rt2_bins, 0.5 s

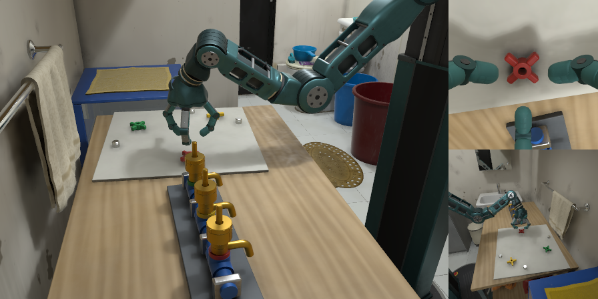R 561 -214 66, -1 0 -100, -40 92 0, 53, tips 0 -35 139, 30 17 139, -30 17 139. Base. Camera 968 602 504, -47 -75 -46, -85 53 0

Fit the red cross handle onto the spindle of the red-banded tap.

0 127 126 118 128 127 132 164 128 128 128 128 128 128 128 128 128 128 128 128
